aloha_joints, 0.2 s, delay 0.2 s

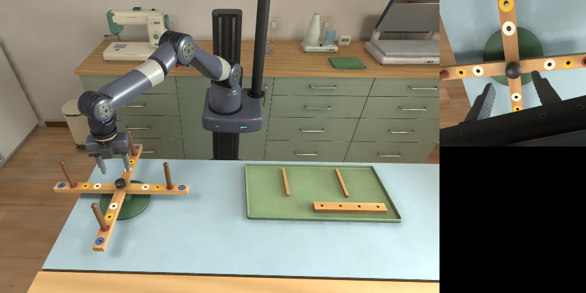R joints 31 60 33 -1 86 138, 610 -327 152, 1 -2 -100, -21 98 -2, 60. Torso joints 511. Base. Camera 1226 27 766, -77 -4 -64, -4 100 -1
[0.533, 1.052, 0.567, -0.009, 1.507, 2.402, 0.55, 0.511, 0.000, 0.000, 0.000]

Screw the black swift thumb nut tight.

[0.533, 0.893, 0.641, -0.009, 1.595, 2.401, 0.55, 0.511, 0.000, 0.000, 0.000]
